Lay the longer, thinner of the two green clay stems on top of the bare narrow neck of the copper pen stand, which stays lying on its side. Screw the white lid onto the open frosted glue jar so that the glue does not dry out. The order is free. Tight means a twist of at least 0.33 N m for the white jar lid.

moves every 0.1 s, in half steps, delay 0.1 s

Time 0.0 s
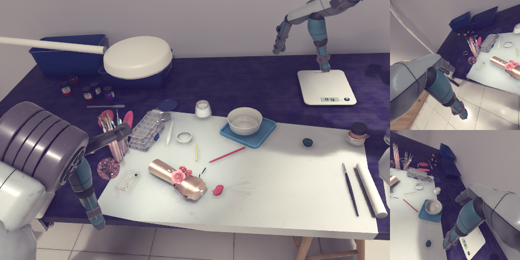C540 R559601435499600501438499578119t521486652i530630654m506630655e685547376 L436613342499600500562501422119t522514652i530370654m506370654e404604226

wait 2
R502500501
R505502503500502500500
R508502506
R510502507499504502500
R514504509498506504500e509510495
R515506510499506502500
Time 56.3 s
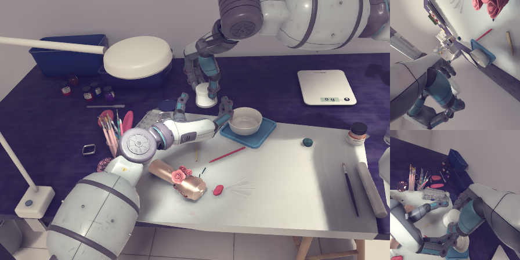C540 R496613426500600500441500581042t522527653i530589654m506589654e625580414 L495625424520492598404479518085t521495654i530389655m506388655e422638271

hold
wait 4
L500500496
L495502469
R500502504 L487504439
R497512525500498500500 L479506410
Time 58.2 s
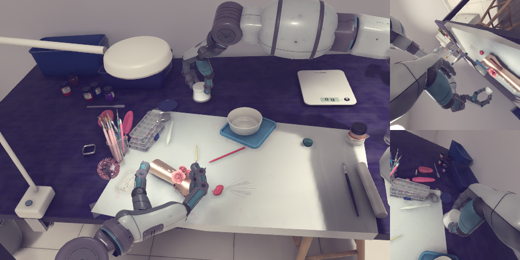C540 R491643469501600499432501573042t522527653i530589654m506590654e618593415 L472626358505493600402480503085t521495654i530389655m506389655e415627196

R499576515 L464496408502492501500e527452387
R501558503 L473496425502494501500e525452410
R500540500 L479498446502496501500e520462434
R500532500 L487500472
R500524500
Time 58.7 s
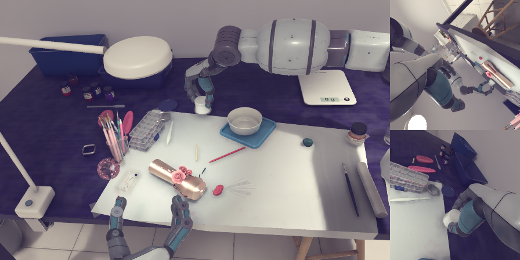C540 R491657471500600500431500573042t522527653i530589654m506590654e618598415 L466625340500492600402479498085t521495654i530389655m506389655e420616175

R499512502 L499500502
hold
hold
R500506500 L499500502
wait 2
R500504500t501520496i499487497m500493498
R500502500t500502500i500499500m500499500
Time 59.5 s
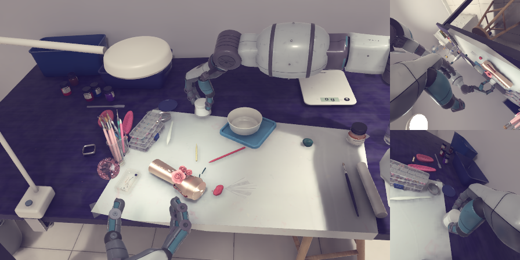C540 R491658472500600500431500573042t522527653i530588654m506589654e618599415 L466625340500492600402479498085t521495654i530389655m506389655e420616175

R500500500t500499500i500501500m500501500
R500498500
R500482500t500501500i500501500m500501500
R500460500t500500499i500501500m500501500
R500440500t500497500i500504500m500505500
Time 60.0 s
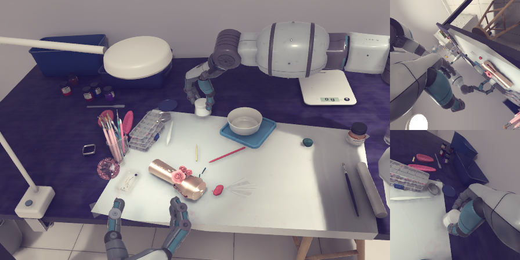C540 R491656472500600500431500573047t522524653i530591654m506591654e618598415 L465625340500492600402479498085t521495654i530389655m506389655e420616175

R500434500t500492500i500509500m500510500
R500440500t500490500i500511500m500512500
R500454500t500489500i500512500m500511500
R500474500t500490500i500511500m500510500e502482501
Rt500491500i500509500m500509500
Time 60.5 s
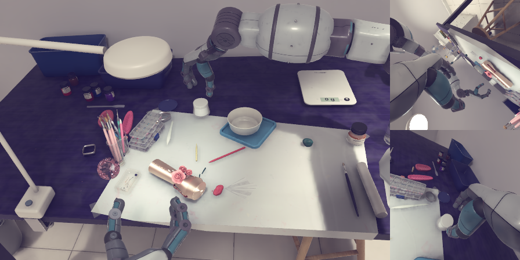C540 R491641472500600500431500573072t521512653i530604655m506605654e618592415 L465625340500492600402479498085t521495654i530389655m506389655e420616175

Ri500505500m500505500
Rm500501500
hold
Rt500498501i499503501m500493499
Rt500492501i497509501m500470488
Rt500486500i494512500m501452467
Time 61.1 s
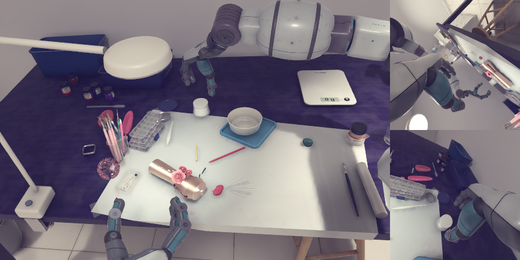C540 R491641472500600500431500573086t521505653i530612655m506610654e618592415 L465625340500492600402479498085t521495654i530389655m506389655e420616175

Rt500484498i493513498m502454449
Ri495509497m502474458
Rm501492477
Rm501497491
Rm500499493
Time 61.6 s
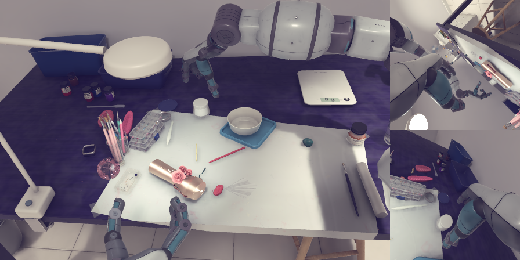C540 R491641472500600500431500573085t521487652i522629653m508555599e618592415 L465625340500492600402479498085t521495654i530389655m506389655e420616175

Rm500500495
hold
hold
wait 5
R499498471500498500500t500507501i499491502
R499496442502494501500t500511501i499487502
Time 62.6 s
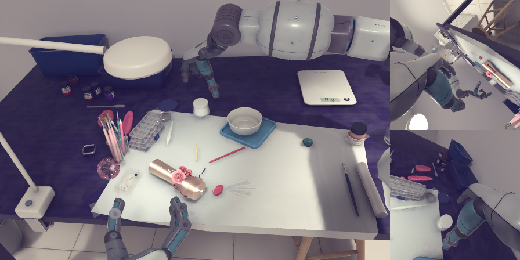C540 R491641472500600500431500573085t521486652i522629652m508554593e618592415 L465625340500492600402479498085t521495654i530389655m506389655e420616175

R499496427502492501500t500513501i500486502
R500496425501492503500t500511500i500488500
R497500423499492502500t500511500i500489500
R498502424500494500500t500511500i500489497e517496497
R498506424500494500500t500510498i501489491e517496497
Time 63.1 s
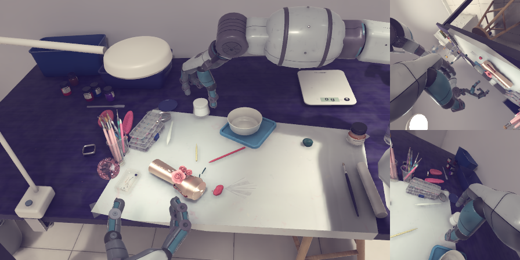C540 R490640453498600502427498568058t521503653i521610654m508554593e624593414 L466625340500492600402479498085t521495654i530389655m506389655e420616175

R499508422500492500500t501510492i502490487e510500498
R499512422500492500500t502511484i503491484e510506498
R498512424499492502500t502510482i502491489e505506498
R498514426499494502500t501508488i502491494e505510498
R498518426499494502500t500508495i501490499e503508499
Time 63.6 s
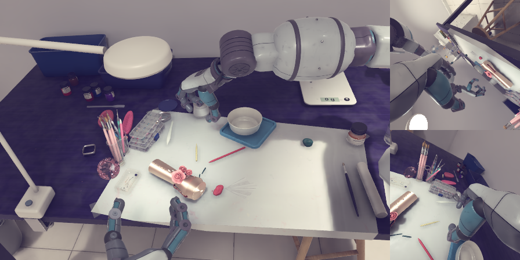C540 R490642432498600503423496563031t524522638i524592636m508554593e628593414 L465625340500492600402479498085t521495654i530389655m506389655e420616175

R498520426500492500500t500509499i501490500
R499522427500492500500t500508499i501490500
R499524427499492502500i501495500
R499524427499494502500t500506500i500496500
R499522437500494500500t500507500i500498500
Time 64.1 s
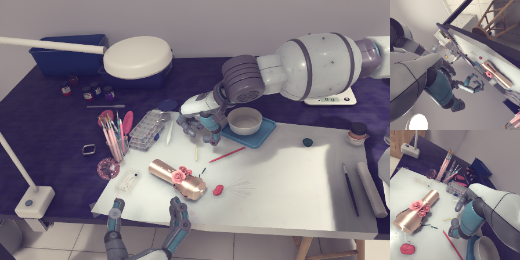C540 R490649410496600503418495557012t524534633i526577635m508554593e628598413 L465625340500492600402479498085t521495654i530389655m506389655e420616175

R498518453t500499500i500497499m500500499e488504501
R499512473498498499500t501505497i502490496m500500497
Rt500499500i500499500m501500500
R501500498t500503501i499502501m500500501
Rt500499501i499505502
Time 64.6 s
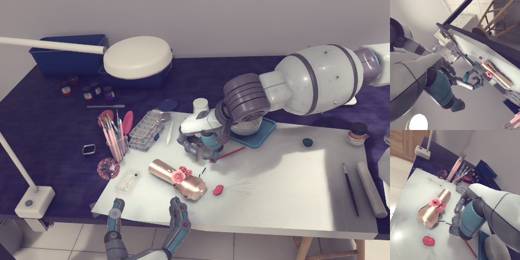C540 R489652401496600503417495556004t524539632i527571634m509554592e626599413 L465625340500492600402479498085t521495654i530389655m506389655e420616175

Rt500503501
Rt500502500
R498502499
R494518490500504500500
R488536483500510500500
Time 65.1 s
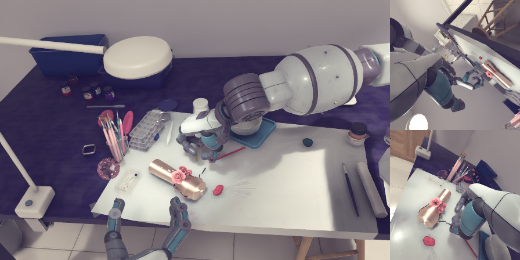C540 R489653400496600503418495557003t524541633i527575635m508554593e625599413 L466625340500492600402479498085t521495654i530389655m506389655e420616175

R491554487
R496562494e495528497
R501558498e497524496
R502544501e497518496
R500534500
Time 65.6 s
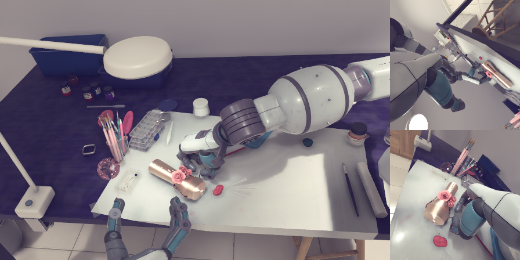C540 R488668399496600503420495559003t524541633i527575635m508554593e623606413 L466625340500492600402479498085t521495654i530389655m506389655e420616175

R500528500
R500518500
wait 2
Ri500501501
hold
Rt500500501
hold
R500506500
hold
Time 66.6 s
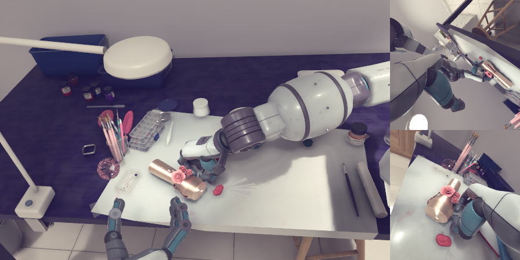C540 R488671399496600503419495559003t524542633i527575635m508554593e623608413 L466625340500492600402479498085t521495654i530389655m506389655e420616175

Ri499501501
hold
Rt500501501i500499501
Rt500504500i500496500
R500506500500502500500i500495500
Rt500504500i501495500
Rt500503501i500496501
Ri500496501
Rt500503500i500496500
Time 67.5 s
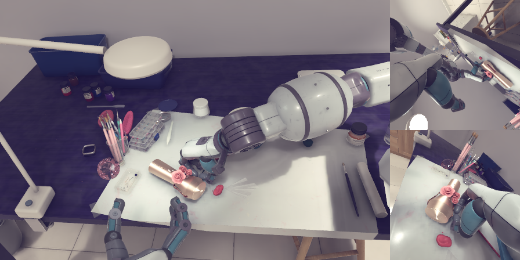C540 R487671399495600503420495560000t524547633i527568635m508554593e623609413 L466625340500492600402479498085t521495654i530389655m506389655e420616175

Rt500504500i500496500
Rt500504500i500496500
Rt500504500
Rt500504500i500496500
Rt500505499
Rt500505499
hold
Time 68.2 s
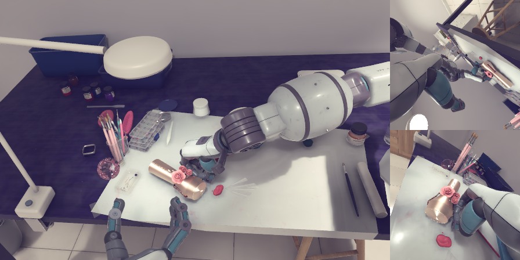C540 R487671399495600503420495560000t523550634i528565636m508554593e623608413 L466625340500492600402479498085t521495654i530389655m506389655e420616175

Rt501502499i500498499
Rt501504497i501496497m500500498
Rt501506496i501494496m500499496
hold
Rt502506497m500500496
Rm500500496
Rm500500496
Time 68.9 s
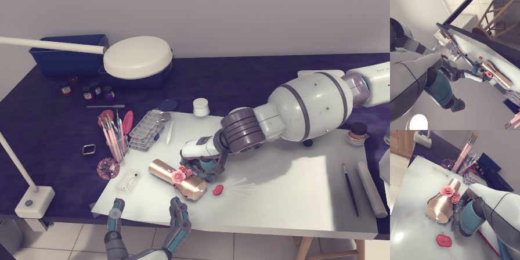C540 R487671399495600503420495560000t523550633i528564635m509554589e623609413 L466625340500492600402479498085t521495654i530389655m506389655e420616175

Rm500500496
Rm500500496
Rm500500496
Rm500500496
R502504501m500501497
